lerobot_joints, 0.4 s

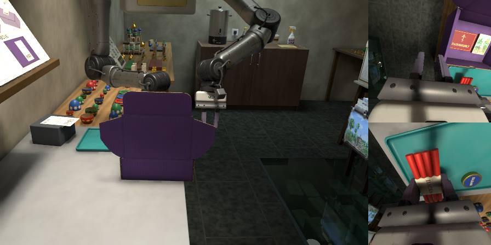R joints 3 7 -31 97 8 -96 49, 369 -94 881, 0 0 -100, -29 -96 0, 47. L joints 62 18 -98 79 48 -58 57, 561 33 959, 32 -11 -94, -32 -95 0, 26. Torso joints 564. Base. Camera 1389 -351 1340, -87 31 -38, 32 95 4
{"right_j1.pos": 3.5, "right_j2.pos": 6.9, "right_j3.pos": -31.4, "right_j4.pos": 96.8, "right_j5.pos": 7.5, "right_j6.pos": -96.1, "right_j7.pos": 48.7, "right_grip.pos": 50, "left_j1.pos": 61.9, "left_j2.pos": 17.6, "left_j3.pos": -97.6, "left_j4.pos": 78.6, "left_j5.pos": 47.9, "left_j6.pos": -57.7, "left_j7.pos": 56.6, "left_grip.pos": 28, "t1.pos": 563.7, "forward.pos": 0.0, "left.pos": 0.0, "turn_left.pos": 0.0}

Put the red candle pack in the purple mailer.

{"right_j1.pos": 11.8, "right_j2.pos": 9.6, "right_j3.pos": -33.7, "right_j4.pos": 98.6, "right_j5.pos": 15.0, "right_j6.pos": -102.9, "right_j7.pos": 34.6, "right_grip.pos": 45, "left_j1.pos": 61.9, "left_j2.pos": 17.6, "left_j3.pos": -97.6, "left_j4.pos": 78.5, "left_j5.pos": 47.9, "left_j6.pos": -57.7, "left_j7.pos": 56.6, "left_grip.pos": 28, "t1.pos": 563.7, "forward.pos": 0.0, "left.pos": 0.0, "turn_left.pos": 0.0}
